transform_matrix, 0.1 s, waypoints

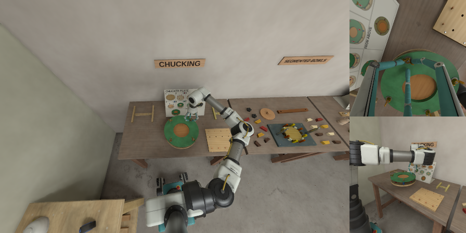R 583 -243 114, 0 0 -100, -97 23 0, 25, tips 0 -18 200, 17 9 200, -16 10 199. Base. Head -10 58. Camera 89 -20 1008, 52 -9 -85, -17 -98 0
matrix: -0.227 -0.974 -0.001 0.583 -0.974 0.227 0.003 -0.243 -0.003 0.002 -1.000 0.114; gripper: 0.025; thumb: 0.000 -0.018 0.200; index: 0.017 0.009 0.200; middle: -0.016 0.010 0.199
base: 0.000 0.000 0.000
head: -0.174 1.012

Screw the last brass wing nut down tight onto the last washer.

matrix: -0.773 -0.634 -0.004 0.588 -0.634 0.773 -0.003 -0.244 0.005 0.000 -1.000 0.114; thumb: 0.000 -0.019 0.199; index: 0.015 0.009 0.199; middle: -0.016 0.009 0.199
base: 0.000 0.001 0.000
head: -0.162 1.014
